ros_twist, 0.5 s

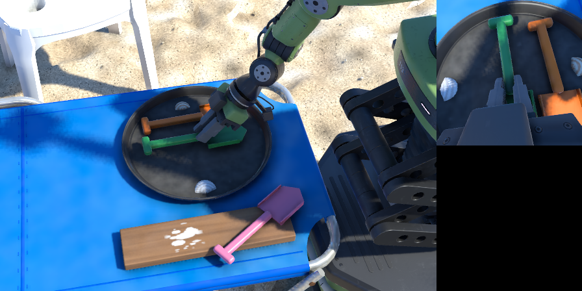R 454 -256 341, 66 0 -75, 0 -100 0, 17. Camera 660 782 1544, -15 -63 -76, -97 23 0

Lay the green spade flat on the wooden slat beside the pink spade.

twist: {linear: {x: 0.021, y: 0.161, z: 0.080}, angular: {x: 0.00, y: 0.01, z: 0.38}}
gripper: {position: 0.000}
